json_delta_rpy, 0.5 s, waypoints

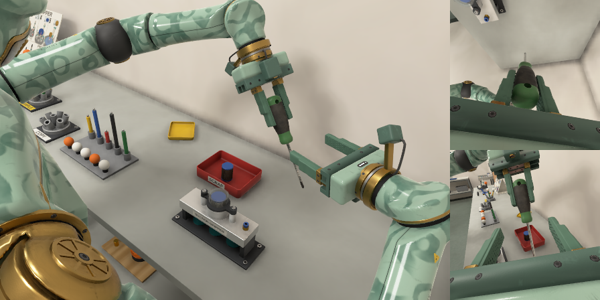R 539 -209 286, 21 97 -12, 97 -19 15, 75. L 558 -104 300, 1 -59 -81, 97 -20 16, 32. Base. Camera 80 -455 614, 57 60 -57, 75 -66 5

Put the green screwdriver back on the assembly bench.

{"right": {"position": {"x": 4.0, "y": 15.9, "z": -5.0}, "rotation": {"roll": 0.1, "pitch": -0.3, "yaw": -0.2}, "grip": 0.45}, "left": {"position": {"x": -0.1, "y": 0.5, "z": 0.4}, "rotation": {"roll": -0.3, "pitch": 0.0, "yaw": 0.1}, "grip": 0.20}}
